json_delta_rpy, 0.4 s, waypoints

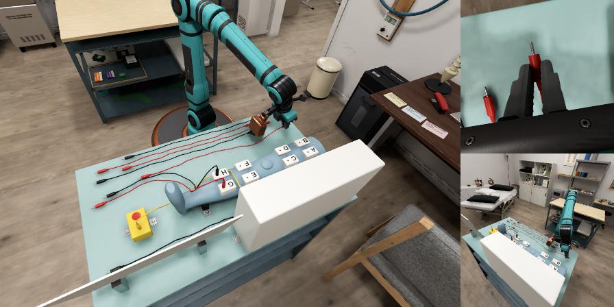R 561 73 902, 11 33 -94, 97 -25 3, 10. Base. Camera 900 -668 1651, -40 47 -79, 69 72 7

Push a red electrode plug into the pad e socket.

{"arm": {"position": {"x": 18.7, "y": -102.4, "z": 56.1}, "rotation": {"roll": -25.4, "pitch": -0.4, "yaw": 9.8}, "grip": 0.00}}
